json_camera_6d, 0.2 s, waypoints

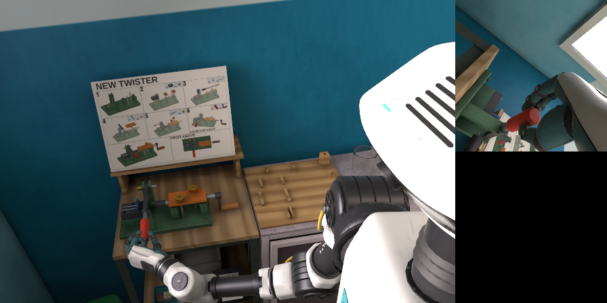R -235 238 1074, -18 -57 80, -98 16 -10, 16, tips 15 29 124, 23 61 125, 6 60 125, -11 43 56, -22 42 51. Base. Camera 911, -7 -81 -59
{"arm": {"position": [-0.235, 0.238, 1.074], "rotation": [0.075, 0.804, 0.590, -0.982, 0.163, -0.098], "gripper": 0.016, "thumb": [0.015, 0.029, 0.124], "index": [0.023, 0.061, 0.125], "middle": [0.006, 0.060, 0.125], "ring": [-0.011, 0.043, 0.056], "little": [-0.022, 0.042, 0.051]}, "base": [0.000, 0.000, 0.000]}

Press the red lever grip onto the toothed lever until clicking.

{"arm": {"position": [-0.237, 0.229, 1.086], "rotation": [0.075, 0.804, 0.590, -0.982, 0.163, -0.098], "gripper": 0.001, "thumb": [0.016, 0.048, 0.118], "index": [0.021, 0.049, 0.121], "middle": [0.005, 0.053, 0.121], "ring": [-0.011, 0.043, 0.056], "little": [-0.022, 0.042, 0.051]}, "base": [0.000, 0.000, 0.000]}
